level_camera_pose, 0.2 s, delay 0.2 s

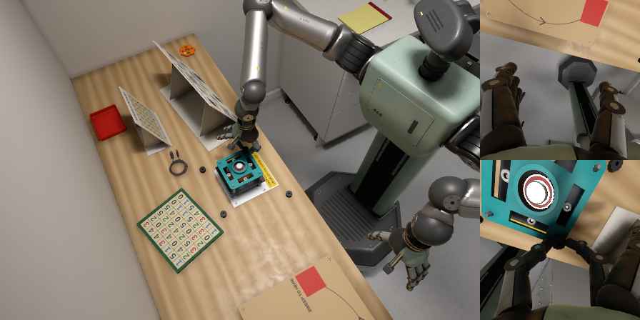R -22 1101 713, -4 100 3, -84 -5 53, 20, tips 0 -22 145, 23 103 128, 0 16 147, -23 103 128. L 368 944 258, 0 100 0, -61 0 80, 126, tips 0 76 145, 23 -74 147, 0 -74 147, -23 -74 147. Base. Camera 1222, -3 86 51, 100 4 0
R495775428496600503416495553020t500500500i500500500m500500500r500500500 L592736314500600500439500580126t500500500i500500500m500500500r500500500 B500500500

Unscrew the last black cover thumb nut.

R494775428495600501401495515005t500505499m500486496
